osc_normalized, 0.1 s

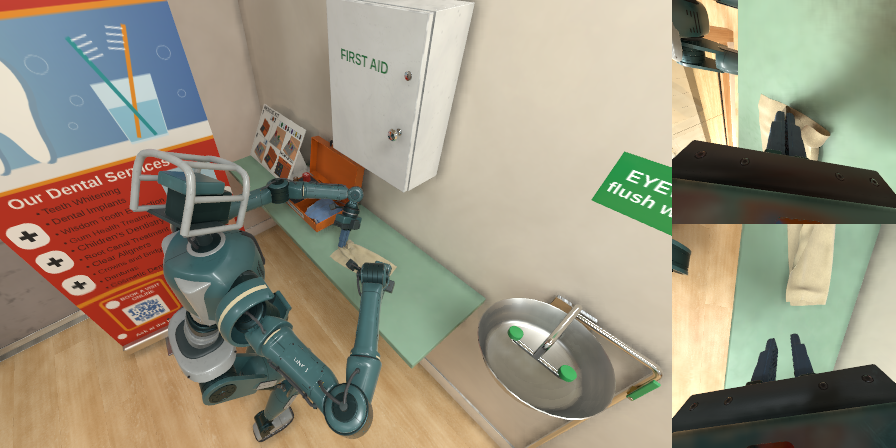R 417 -294 122, 41 24 -88, 77 43 47, 20. L 483 2 25, -52 -24 -82, 84 5 -54, 2. Base. Camera -4 -684 935, 41 60 -69, 81 -59 -4

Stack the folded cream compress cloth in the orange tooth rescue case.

[0.000, 0.000, 0.000, 0.000, 0.000, 0.000, 0.64, -0.001, -0.001, 0.012, 0.000, -0.015, 0.000, 0.99, 0.000, 0.000, 0.000]
